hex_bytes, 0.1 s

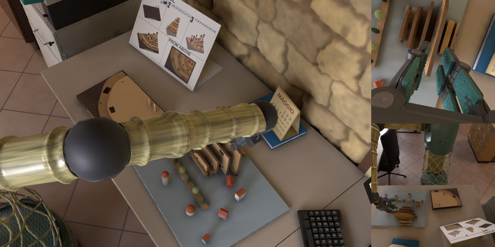R 158 1012 672, -16 94 31, 86 -3 52, 22. Base. Camera 1217, 0 81 59, 100 0 0

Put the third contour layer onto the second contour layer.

7ED8158058097FD812CE0800800800
